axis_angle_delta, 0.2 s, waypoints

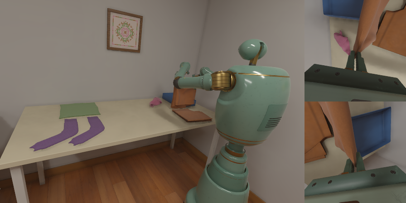R 663 -110 242, 43 1 -90, 90 1 43, 8. L 651 136 274, 44 1 -90, -90 0 -44, 7. Base. Camera -586 971 564, 85 -41 -31, -40 -91 11

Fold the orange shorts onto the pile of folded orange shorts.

right position: -1.8 0.0 -1.4; rotation: 0.04 1.00 0.04 0.9; gripper: 0.7
left position: -1.8 0.0 -1.5; rotation: 0.19 0.96 -0.22 0.8; gripper: 0.6
base: 0.0 0.0 0.0
